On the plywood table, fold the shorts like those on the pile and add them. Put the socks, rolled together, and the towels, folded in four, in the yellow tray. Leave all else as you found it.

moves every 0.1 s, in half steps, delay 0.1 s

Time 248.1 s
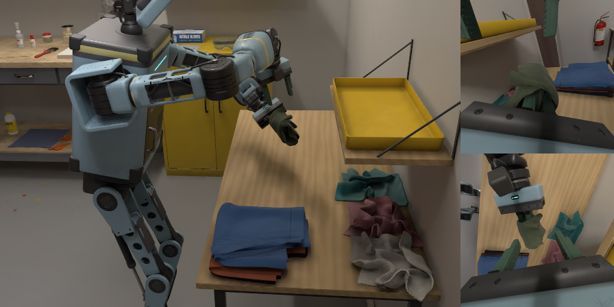C527 R537651641524597510589474537070e489607568 L540673635538514409417549473007e484652752

R502514481500500500511
R502522471
R503526467500500500505
R505530468
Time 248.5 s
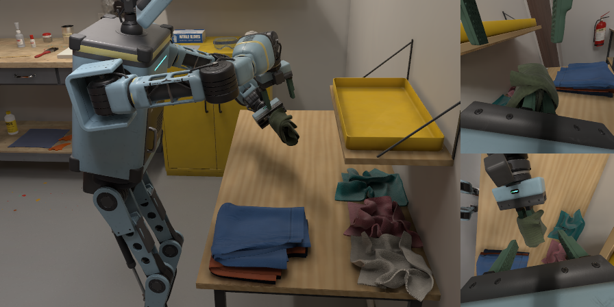C527 R537654637524597509589474537086e488609563 L540673635538514409417549473007e484652752

R506532472500500500506
R507534478
R509534484
R508538492
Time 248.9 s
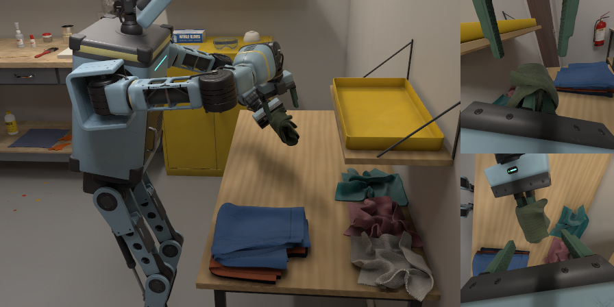C527 R539661631524597510589474537092e488614558 L540673635538514409417549473007e484652752

R510542498
R511548504
R513550505
R512548506e504520509
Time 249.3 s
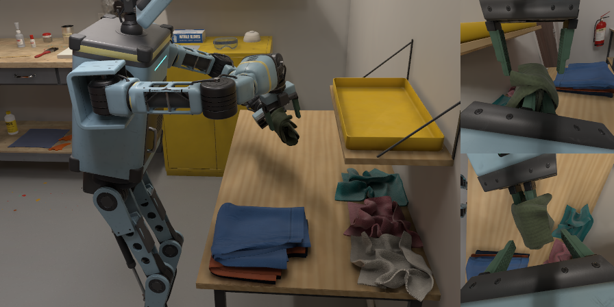C527 R541671631524597509589474537092e488619560 L540673635538514409417549473007e484652752

R512546506e502518510
R510538506e502516510
R505526505
R502516502
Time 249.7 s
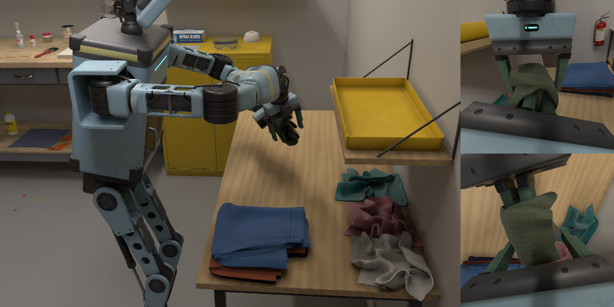C527 R543680632524597510589474537092e489623562 L540673635538514409417549473007e484652752

hold
hold
hold
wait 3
R500500500500498500460
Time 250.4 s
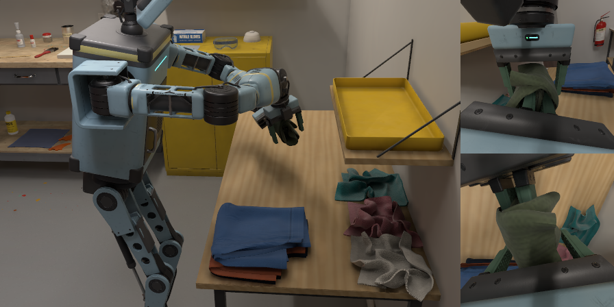C527 R544681632524597510589474537092e489623562 L540673635538514409417549473007e484652752

R500500500500498500460
R500500500500500500460
R500500500500500500460
R500500500500500500490
